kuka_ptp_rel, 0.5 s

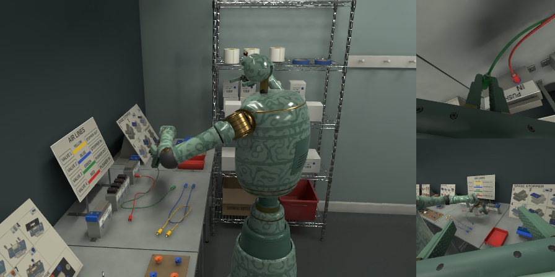R joints 18 66 29 115 -71 86 -60, 382 -312 457, 37 91 -17, 93 -37 1, 110. L joints 61 43 -64 102 75 -101 68, 548 243 83, 40 8 -91, 22 96 18, 14. Torso joints 362. Base. Camera -651 1444 834, 55 -77 -34, -81 -58 0

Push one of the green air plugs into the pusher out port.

R: PTP_REL {A1 0.02, A2 0.01, A3 -0.01, A4 0.05, A5 0.00, A6 -0.04, A7 0.06}
L: PTP_REL {A1 0.46, A2 -12.50, A3 1.55, A4 -16.86, A5 -5.94, A6 -4.66, A7 37.03}
L: GRIP(0.5)
